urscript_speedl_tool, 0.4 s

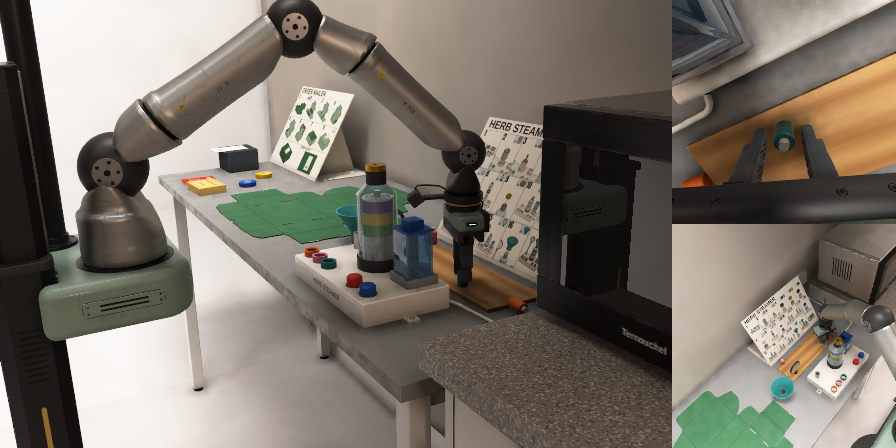R 214 455 1222, 0 100 0, -9 0 100, 34. Base. Camera 491, -1 28 96, 100 4 0

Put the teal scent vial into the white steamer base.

speedl(in_tool([-0.001, 0.000, 0.004, 0.00, 0.00, 0.00]), a=5)
rq_move(177)
set_base([0.000, 0.000, 0.000])
